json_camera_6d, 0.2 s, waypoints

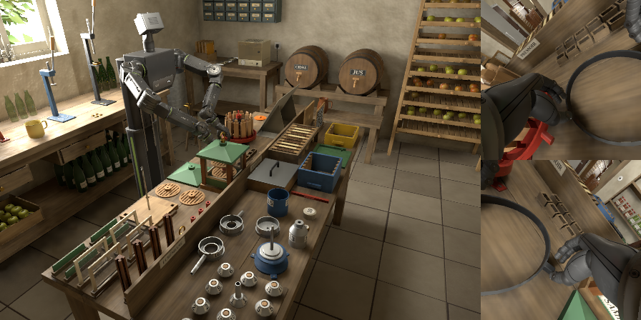R -120 -17 1857, 2 88 47, 99 4 -11, 24, tips 13 21 105, 20 58 105, 6 58 105, -8 33 56, -18 33 50. L -101 -114 2009, 1 88 48, -99 -4 10, 24, tips 13 -21 104, 20 -58 105, 5 -58 105, -8 -34 56, -18 -33 50. Base. Camera 907, -2 -88 -47
{"right": {"position": [-0.120, -0.017, 1.857], "rotation": [0.110, -0.472, 0.875, 0.994, 0.036, -0.105], "gripper": 0.024, "thumb": [0.013, 0.021, 0.105], "index": [0.020, 0.058, 0.105], "middle": [0.006, 0.058, 0.105], "ring": [-0.008, 0.033, 0.056], "little": [-0.018, 0.033, 0.050]}, "left": {"position": [-0.101, -0.114, 2.009], "rotation": [-0.108, 0.479, -0.871, -0.994, -0.039, 0.101], "gripper": 0.024, "thumb": [0.013, -0.021, 0.104], "index": [0.020, -0.058, 0.105], "middle": [0.005, -0.058, 0.105], "ring": [-0.008, -0.034, 0.056], "little": [-0.018, -0.033, 0.050]}, "base": [0.000, 0.000, 0.000]}

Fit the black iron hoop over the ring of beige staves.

{"right": {"position": [-0.120, -0.017, 1.857], "rotation": [0.109, -0.471, 0.875, 0.994, 0.036, -0.105], "gripper": 0.024, "thumb": [0.013, 0.021, 0.105], "index": [0.020, 0.057, 0.105], "middle": [0.006, 0.057, 0.105], "ring": [-0.008, 0.033, 0.055], "little": [-0.018, 0.033, 0.049]}, "left": {"position": [-0.101, -0.103, 2.015], "rotation": [-0.108, 0.476, -0.873, -0.994, -0.036, 0.103], "gripper": 0.024, "thumb": [0.013, -0.022, 0.104], "index": [0.020, -0.057, 0.105], "middle": [0.005, -0.057, 0.105], "ring": [-0.008, -0.034, 0.055], "little": [-0.018, -0.033, 0.050]}, "base": [0.000, 0.000, 0.000]}
